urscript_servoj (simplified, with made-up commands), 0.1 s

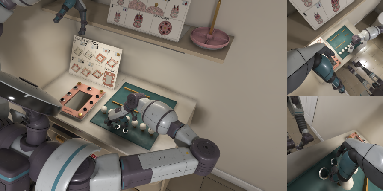R joints 109 54 -88 122 107 -61 -51, 523 -80 16, 0 0 -100, -36 93 0, 26, tips 24 26 134, 25 90 135, 9 55 93. L joints 162 39 -88 82 132 -115 45, 574 154 588, -68 0 -74, -71 27 65, 119, tips 21 14 152, 30 -130 154, 6 -130 154. Torso joints 356. Base. Camera -89 -512 1017, 65 28 -70, 42 -91 3
right: servoj([1.9053, 0.9419, -1.5303, 2.1313, 1.8613, -1.0623, -0.8875])
right: rq_move(200)
right: set_thumb([0.024, 0.026, 0.134])
right: set_index([0.025, 0.090, 0.135])
right: set_middle([0.009, 0.055, 0.093])
left: servoj([2.8335, 0.6789, -1.5424, 1.4376, 2.3075, -2.0067, 0.7926])
left: rq_move(0)
left: set_thumb([0.021, 0.014, 0.152])
left: set_index([0.030, -0.130, 0.154])
left: set_middle([0.006, -0.130, 0.154])
set_torso([0.356])
set_base([0.000, 0.000, 0.0000])

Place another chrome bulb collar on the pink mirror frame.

right: servoj([1.8996, 0.9407, -1.5317, 2.1275, 1.8558, -1.0593, -0.8911])
right: rq_move(221)
right: set_thumb([0.024, 0.034, 0.134])
right: set_index([0.026, 0.082, 0.135])
right: set_middle([0.009, 0.054, 0.092])
set_base([0.000, 0.000, -0.0005])
